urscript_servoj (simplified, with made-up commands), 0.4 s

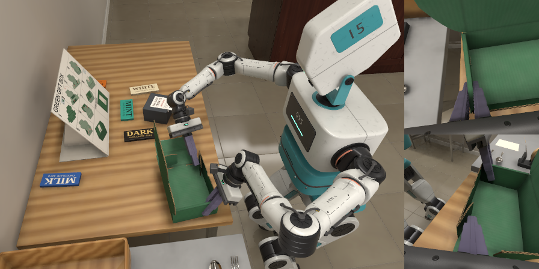R joints 76 45 -85 84 -53 69 -78, 469 -90 41, -20 71 -67, 96 27 0, 0. L joints 99 34 -108 123 -119 79 -80, 468 122 34, 47 5 -88, 10 -99 0, 9. Torso joints 279. Base. Camera 623 711 1018, -15 -69 -71, -98 17 4
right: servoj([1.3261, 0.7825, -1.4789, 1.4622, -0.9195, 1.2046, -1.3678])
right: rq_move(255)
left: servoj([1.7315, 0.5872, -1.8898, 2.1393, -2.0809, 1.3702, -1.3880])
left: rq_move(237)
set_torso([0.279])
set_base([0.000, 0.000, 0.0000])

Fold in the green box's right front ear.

right: servoj([1.3214, 0.7831, -1.4643, 1.4021, -0.9068, 1.2483, -1.4109])
right: rq_move(254)
left: servoj([1.7193, 0.5846, -1.8992, 2.1340, -2.0903, 1.3605, -1.3866])
left: rq_move(255)
